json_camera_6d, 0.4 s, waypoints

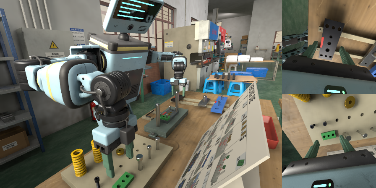R -55 184 383, 6 96 29, 56 -27 78, 67. L 285 -1 1085, 6 96 28, 81 12 -58, 72. Base. Camera 377, -6 -96 -28
{"right": {"position": [-0.055, 0.184, 0.383], "rotation": [-0.825, -0.116, 0.553, 0.562, -0.268, 0.782], "gripper": 0.067}, "left": {"position": [0.285, -0.001, 1.085], "rotation": [0.586, -0.264, 0.767, 0.808, 0.122, -0.576], "gripper": 0.072}, "base": [0.000, 0.000, 0.000]}

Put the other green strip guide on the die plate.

{"right": {"position": [-0.052, 0.239, 0.396], "rotation": [-0.830, -0.108, 0.548, 0.555, -0.262, 0.789], "gripper": 0.067}, "left": {"position": [0.286, -0.001, 1.085], "rotation": [0.586, -0.264, 0.767, 0.808, 0.122, -0.576], "gripper": 0.072}, "base": [0.000, 0.000, 0.000]}
